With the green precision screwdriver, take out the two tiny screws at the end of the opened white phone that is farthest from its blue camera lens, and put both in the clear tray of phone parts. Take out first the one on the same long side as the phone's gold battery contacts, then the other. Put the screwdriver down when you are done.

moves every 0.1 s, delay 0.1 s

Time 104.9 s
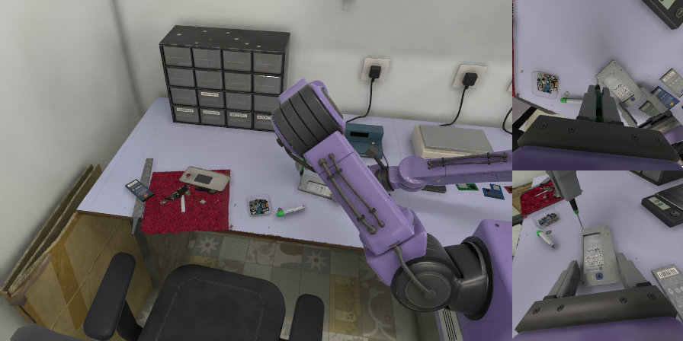C542 R558687433423556532538500592069e661618374 L532670437500600500597500522012e519579362

L500502499500431500500
L500502499500421500500
L500502499500418500500
L500502499500417501500
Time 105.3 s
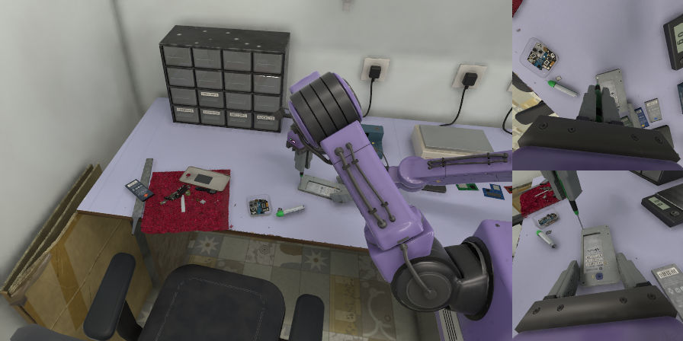C542 R558687433423556532538500592069e661618374 L532670437500600500561500579012e529573364

L500502500499417501500
L500502500499417501500
L500502500499417500500
L500502500500417500500
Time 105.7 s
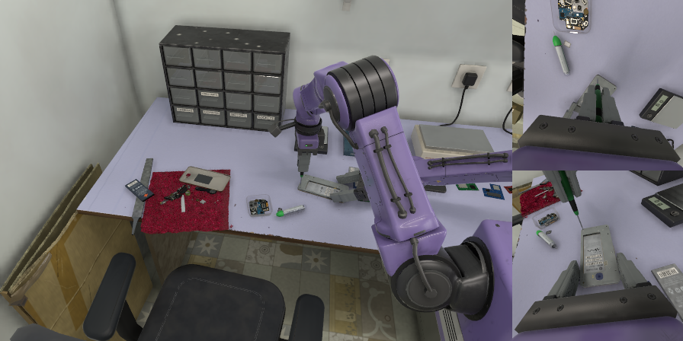C542 R558687433423556532538500592069e661618374 L533670437500600500477500597012e542569367

L500502500500417500500
L500502500500417500500
L500502500499417500500
L500502500499416500500
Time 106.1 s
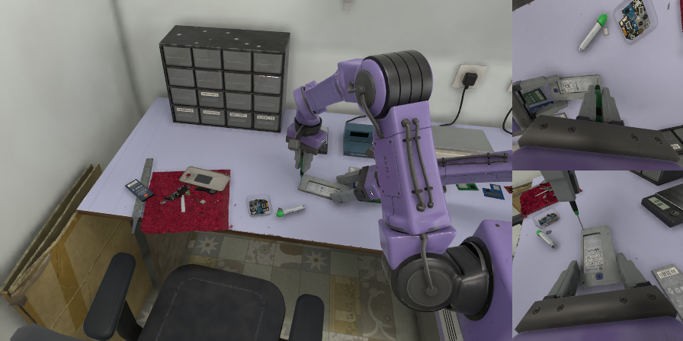C542 R558687433423556532538500592069e661618374 L533669437500600501410500544012e554568370

L500502500499416500500
L500502500499417500500e538510513
L500502500500417501500
L500502501500417501500
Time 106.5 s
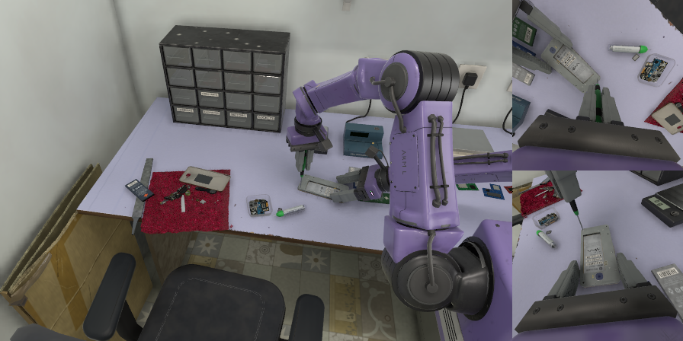C542 R558687433423556532538500592069e661618374 L533670437500600500410500457012e565570374

L500501501500417501500
L499501501500417501500
L499501501500417501500
L499501501500418501500
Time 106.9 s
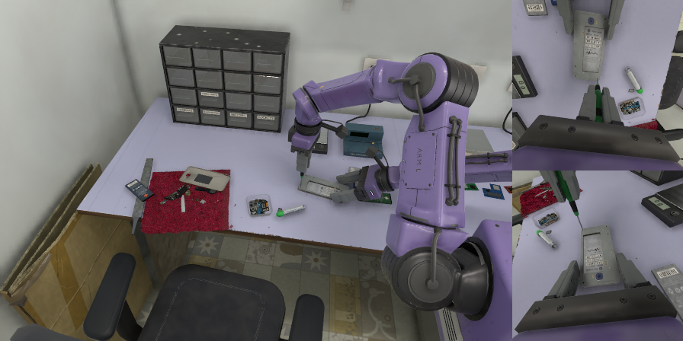C542 R558687433423556532538500592069e661618374 L533670437500600499477499403012e573574377

L499501501501418501500e522513508
L499501501501418501500
L499501501501417501500
L499500501500421501500
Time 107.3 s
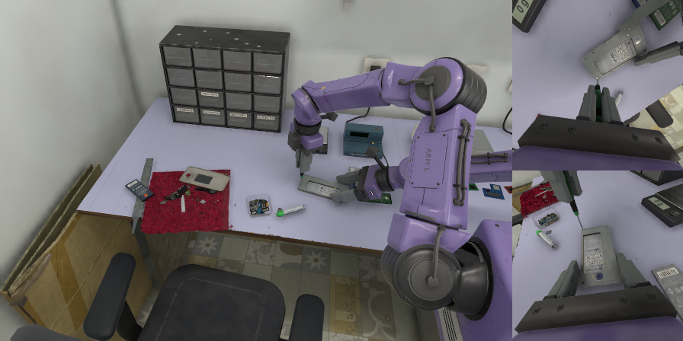C542 R558687433423556532538500592069e661618374 L533670437501600500560499420012e579577379

L499497501500442501500
L499493501500466501500e510504500
L500492501
hold
